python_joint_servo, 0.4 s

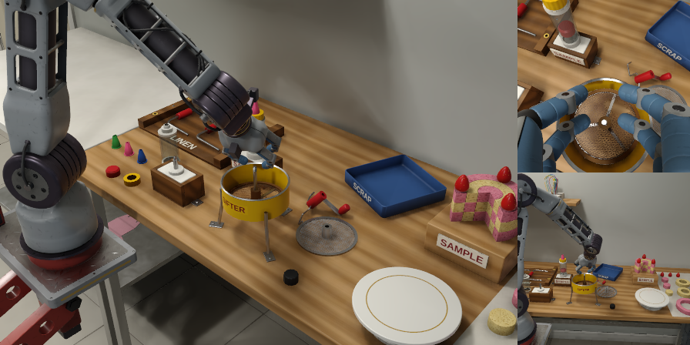R joints 57 6 129 52 51 -26, 641 -252 196, 57 25 -79, 40 -92 0, 32, tips 18 -24 146, 18 24 146, -18 24 147, -18 -24 147. Torso joints 373. Camera -123 -1047 853, 59 61 -54, 71 -71 -2
arm.servo_j([0.996, 0.098, 2.259, 0.899, 0.896, -0.458])
arm.gripper.move(0.032)
arm.move_thumb(0.018, -0.024, 0.146)
arm.move_index(0.018, 0.024, 0.146)
arm.move_middle(-0.018, 0.024, 0.147)
arm.move_ring(-0.018, -0.024, 0.147)
torso.move(0.373)

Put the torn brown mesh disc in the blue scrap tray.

arm.servo_j([0.999, 0.190, 2.317, 1.004, 0.810, -0.622])
arm.move_thumb(0.018, -0.023, 0.146)
arm.move_ring(-0.018, -0.023, 0.146)
